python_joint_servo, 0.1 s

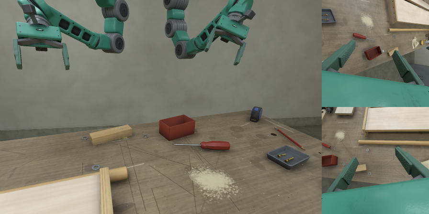R joints 63 -56 57 110 69 -101 153, 301 -494 1221, 73 -7 -68, -2 -100 8, 104. L joints -7 4 27 93 79 -121 -152, 519 29 1251, 25 -63 -74, -62 -69 38, 104. Torso joints 550. Base. Camera 919 -524 1281, -76 55 -34, 58 81 2
right.servo_j([1.092, -0.972, 1.003, 1.922, 1.210, -1.757, 2.675])
right.gripper.move(0.104)
left.servo_j([-0.119, 0.076, 0.468, 1.615, 1.370, -2.117, -2.649])
left.gripper.move(0.104)
torso.move(0.550)
base.move(0.000, 0.000, 0.000)

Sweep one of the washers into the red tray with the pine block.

right.servo_j([1.093, -0.972, 1.002, 1.922, 1.212, -1.757, 2.674])
left.servo_j([-0.120, 0.077, 0.468, 1.613, 1.369, -2.118, -2.648])
base.move(-0.005, -0.022, 0.105)
